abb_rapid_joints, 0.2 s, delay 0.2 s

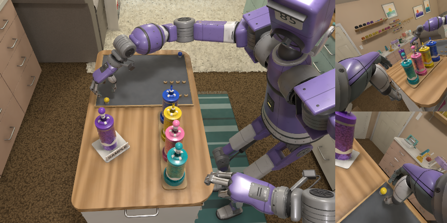R joints 94 42 -66 72 62 -60 18, 668 -244 71, 0 0 -100, 98 19 0, 43, tips 15 18 124, 23 75 125, 6 76 125, -10 40 66. L joints 85 113 -62 124 143 -37 -39, 381 321 224, 21 -36 -91, -80 47 -37, 85, tips 15 4 124, 24 -97 125, 7 -97 125, -10 -40 66. Torso joints 454. Base. Camera 622 542 849, -18 -62 -76, -97 23 5
T_ROB_R: MoveAbsJ [93.9,41.8,-66.1,72.0,62.3,-59.7,17.7], vmax, fine, tool0;
T_ROB_R: g_MoveTo 42.6;
T_ROB_R: Set_thumb [15.0,17.9,124.3];
T_ROB_R: Set_index [23.5,75.2,125.3];
T_ROB_R: Set_middle [6.4,75.9,125.2];
T_ROB_R: Set_ring [-9.9,40.4,65.8];
T_ROB_L: MoveAbsJ [84.9,112.9,-62.2,123.8,143.0,-36.5,-39.4], vmax, fine, tool0;
T_ROB_L: g_MoveTo 85.5;
T_ROB_L: Set_thumb [15.1,3.6,124.3];
T_ROB_L: Set_index [23.6,-96.8,125.4];
T_ROB_L: Set_middle [6.8,-96.8,125.3];
T_ROB_L: Set_ring [-10.2,-40.3,65.8];
Set_torso [454.0];
Set_base [0.0,0.0,0.0];

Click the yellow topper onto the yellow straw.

T_ROB_R: MoveAbsJ [92.4,40.1,-66.5,70.0,61.0,-57.7,17.9], vmax, fine, tool0;
T_ROB_R: g_MoveTo 32.8;
T_ROB_R: Set_thumb [15.0,22.9,124.3];
T_ROB_R: Set_index [23.5,70.2,125.3];
T_ROB_R: Set_middle [6.4,70.9,125.2];
T_ROB_R: Set_ring [-10.0,40.9,65.4];
T_ROB_L: MoveAbsJ [84.9,112.8,-62.2,123.7,142.9,-36.5,-39.4], vmax, fine, tool0;
T_ROB_L: Set_index [23.6,-97.0,125.3];
T_ROB_L: Set_ring [-10.2,-40.3,65.9];
Set_base [0.0,-0.2,0.0];
